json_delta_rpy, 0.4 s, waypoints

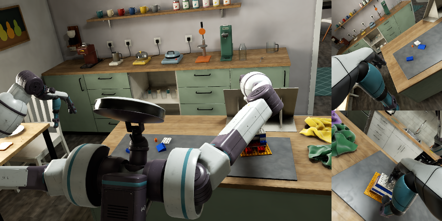R 810 -405 121, 1 1 -100, -97 -24 -1, 26, tips 24 26 134, 24 90 136, 9 54 91. L 362 459 394, 0 0 -100, -100 1 0, 119, tips 21 14 152, 30 -130 154, 6 -130 154. Base. Camera -707 -433 962, 85 31 -42, 28 -95 -13

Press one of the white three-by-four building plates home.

{"right": {"position": {"x": 1.6, "y": 0.6, "z": -11.3}, "rotation": {"roll": -0.2, "pitch": -0.2, "yaw": 0.1}, "grip": 0.25, "thumb": {"thumb_x": 0.4, "thumb_y": -2.4, "thumb_z": -1.3}, "index": {"index_x": 0.0, "index_y": 2.3, "index_z": -1.3}, "middle": {"middle_x": 0.0, "middle_y": 0.7, "middle_z": 1.8}}, "left": {"position": {"x": -0.8, "y": -0.3, "z": 0.3}, "rotation": {"roll": -0.1, "pitch": 0.0, "yaw": -0.1}, "index": {"index_x": 0.0, "index_y": 0.1, "index_z": 0.0}, "middle": {"middle_x": 0.0, "middle_y": 0.1, "middle_z": 0.0}}, "base": {"forward": -0.1, "left": 0.1, "turn_left": 0.0}}
